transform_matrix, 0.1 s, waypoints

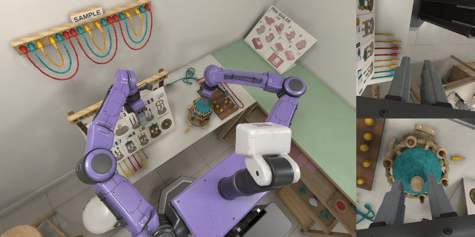R 437 -308 210, -5 -2 -100, -47 88 1, 34. L 471 67 312, -50 1 -87, -87 2 50, 19. Base. Camera 122 215 1096, 31 -33 -89, -59 -80 9
right matrix: -0.881 -0.472 -0.048 0.437 -0.471 0.882 -0.016 -0.308 0.049 0.008 -0.999 0.210; gripper: 0.034
left matrix: -0.024 -0.866 -0.499 0.471 -1.000 0.019 0.015 0.067 -0.003 0.499 -0.867 0.312; gripper: 0.019
base: 0.000 0.000 0.000

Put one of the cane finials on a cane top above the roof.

right matrix: -0.881 -0.472 -0.035 0.431 -0.472 0.881 -0.014 -0.320 0.037 0.004 -0.999 0.237
left matrix: -0.025 -0.863 -0.505 0.470 -1.000 0.019 0.016 0.067 -0.004 0.505 -0.863 0.313
base: 0.000 0.000 0.001
